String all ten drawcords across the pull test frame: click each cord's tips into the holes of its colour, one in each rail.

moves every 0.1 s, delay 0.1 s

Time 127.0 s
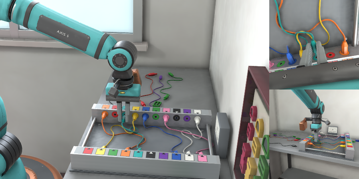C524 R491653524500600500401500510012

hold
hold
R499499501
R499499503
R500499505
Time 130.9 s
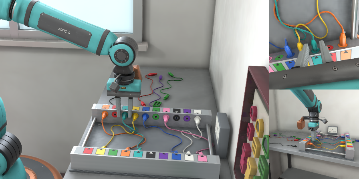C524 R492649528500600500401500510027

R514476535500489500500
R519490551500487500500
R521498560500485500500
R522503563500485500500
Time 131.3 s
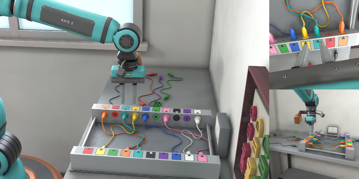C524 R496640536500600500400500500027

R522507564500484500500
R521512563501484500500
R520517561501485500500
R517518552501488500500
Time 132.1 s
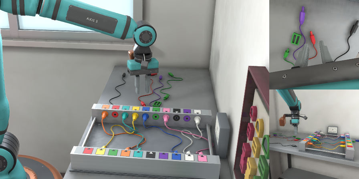C524 R508648571500600499404499472027

hold
hold
R500507498
R500515498
R500526497
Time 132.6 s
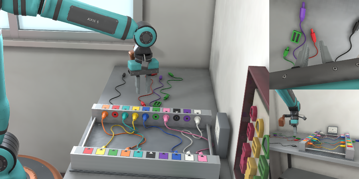C524 R509649573500600500404500472027

R500531498
R500529498
R500522499
R499513499
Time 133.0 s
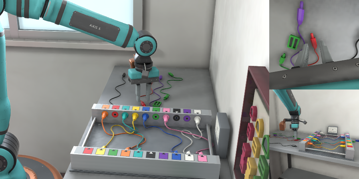C524 R509658572500600500404500472027

hold
R499501500
R499499500500500500473
hold
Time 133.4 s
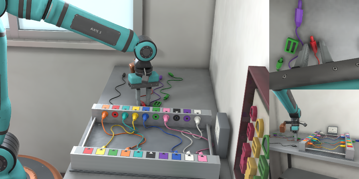C524 R509662572500600500404500472027

hold
hold
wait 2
R499490500
R499480499
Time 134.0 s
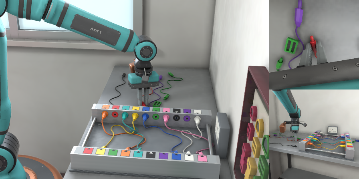C524 R509662572500600500404500472012

R498462497500501500500
R495449491500503500500
R488445480500505500500
R481450466500506500500
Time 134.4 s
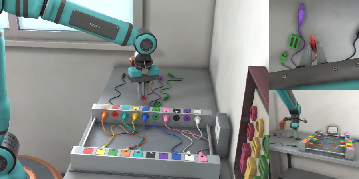C524 R509653571500600500404500473012

R475466453500507500500
R470480444500508500500
R468493440499508500500
R466498438499508500500
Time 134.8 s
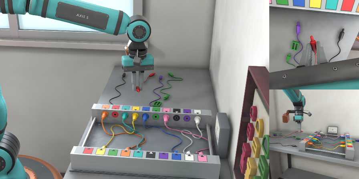C524 R502640558500600501402500480012

R466501438499508500500
R466501437499508500500
R466502437499508500500
R466502437499508500500
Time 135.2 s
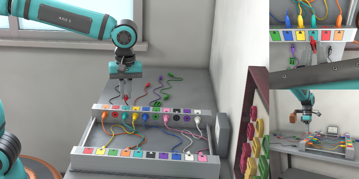C524 R491639538500600501401500489012

R466502438499509500500
R467502438499508500500
R467504438499508500500
R469508437499508500500
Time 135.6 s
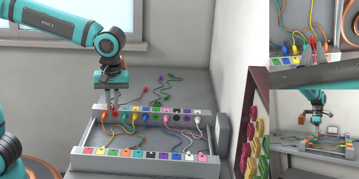C524 R481640518501600501400501498012

R473516438499508501500
R477524441499507501500
R484530447499505501500
R489530455499504500500
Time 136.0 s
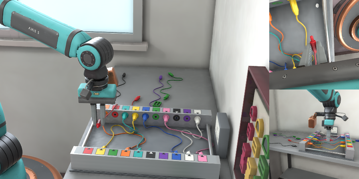C524 R472644498500600501400500507012

R494522465499502500500
R496513475
R498505486
hold
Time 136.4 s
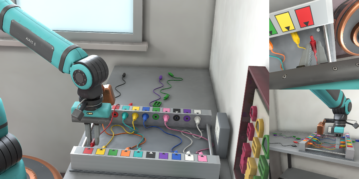C524 R469652486500600500401500510012

hold
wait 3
R499499501
R499499502
hold
